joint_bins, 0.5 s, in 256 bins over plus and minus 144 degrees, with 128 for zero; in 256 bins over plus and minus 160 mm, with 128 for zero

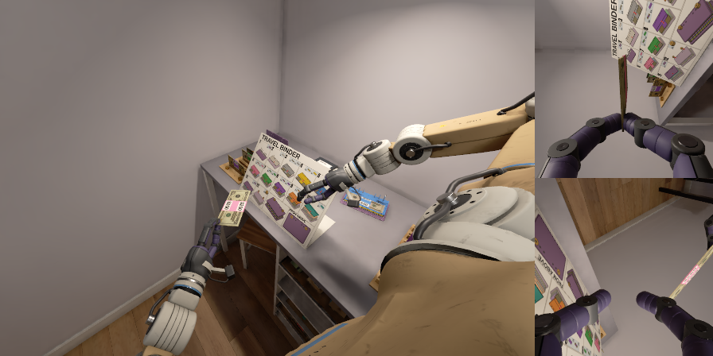R joints 30 107 -63 117 -13 22 42, 336 -425 233, 51 51 -69, 14 74 66, 24, tips 0 -21 146, 0 20 146. L joints 35 0 -87 81 30 -16 37, 428 -176 228, 66 -75 -3, -7 -2 -100, 0, tips 0 5 144, 0 -6 146. Torso joints 699. Base. Head -40 39. Camera 79 -59 669, 59 -50 -63, -65 -76 0

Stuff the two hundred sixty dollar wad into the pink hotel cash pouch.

125 140 122 125 124 136 111 49 128 128 128 128 128 128 128 128 128 128 128 128 128 0 128 128 128 128 128 128 128 128 128 128 128 128
